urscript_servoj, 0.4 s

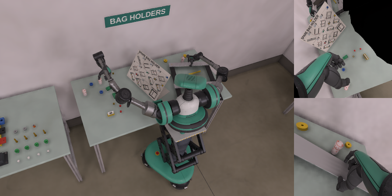R joints 98 60 -99 69 79 -47 35, 653 -435 31, -4 11 -99, 95 -30 -7, 32, tips 15 15 111, 16 78 112, 6 45 63, -11 43 56, -22 42 51. L joints 146 55 -116 50 112 -115 -90, 478 516 356, -4 46 -89, -7 89 46, 44, tips 15 -17 125, 21 -76 125, 4 -76 125, -12 -77 122, -27 -79 109. Torso joints 196. Base. Camera -680 731 1652, 53 -28 -80, -40 -92 6
servoj([1.7039, 1.0459, -1.7360, 1.2004, 1.3874, -0.8220, 0.6083]) # right
rq_move(171) # right
set_thumb([0.015, 0.015, 0.111]) # right
set_index([0.016, 0.078, 0.112]) # right
set_middle([0.006, 0.045, 0.063]) # right
set_ring([-0.011, 0.043, 0.056]) # right
set_little([-0.022, 0.042, 0.051]) # right
servoj([2.5432, 0.9638, -2.0304, 0.8674, 1.9506, -2.0105, -1.5659]) # left
rq_move(138) # left
set_thumb([0.015, -0.017, 0.125]) # left
set_index([0.021, -0.076, 0.125]) # left
set_middle([0.004, -0.076, 0.125]) # left
set_ring([-0.012, -0.077, 0.122]) # left
set_little([-0.027, -0.079, 0.109]) # left
set_torso([0.196])
set_base([0.000, 0.000, 0.0000])

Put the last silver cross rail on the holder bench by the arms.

servoj([1.7993, 1.0771, -1.7921, 1.3277, 1.2218, -0.8688, 0.7311]) # right
rq_move(153) # right
set_thumb([0.014, 0.010, 0.121]) # right
set_index([0.015, 0.085, 0.124]) # right
set_middle([0.006, 0.045, 0.065]) # right
set_ring([-0.011, 0.042, 0.057]) # right
set_little([-0.022, 0.041, 0.052]) # right
servoj([2.5421, 0.9646, -2.0306, 0.8686, 1.9508, -2.0093, -1.5656]) # left
set_base([0.000, 0.000, 0.0001])
